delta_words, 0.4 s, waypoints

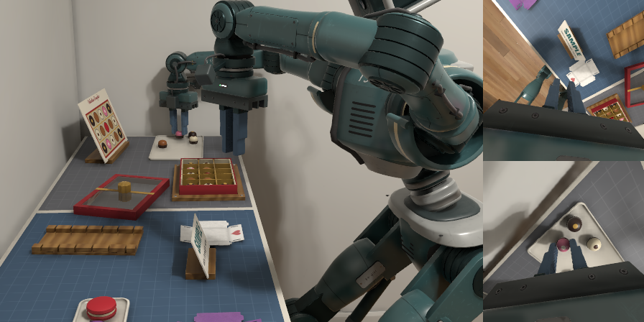R -184 433 1706, 2 100 1, 91 -1 -42, 25. L -9 262 929, 1 100 -1, -72 1 70, 16. Base. Camera 467, 1 30 96, 100 -2 0

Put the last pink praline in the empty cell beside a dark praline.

R right 24 up 35 near 67 ccw 4 close 1 L right 0 B500500500
